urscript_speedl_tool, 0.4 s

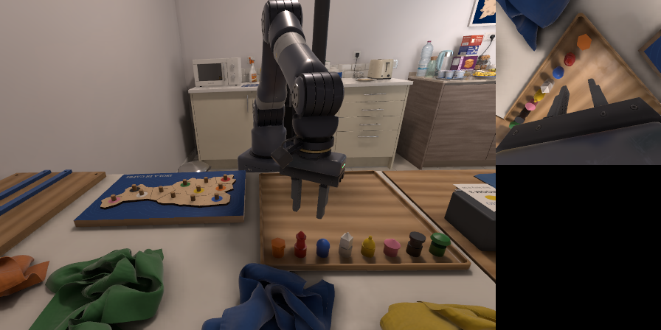R 111 284 419, -1 100 1, -84 -1 55, 40. Base. Camera 1170, -2 40 92, 100 4 0

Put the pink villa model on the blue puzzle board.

speedl(in_tool([-0.064, -0.223, 0.008, 0.00, -0.02, 0.33]), a=5)
rq_move(163)
set_base([0.000, 0.000, 0.000])
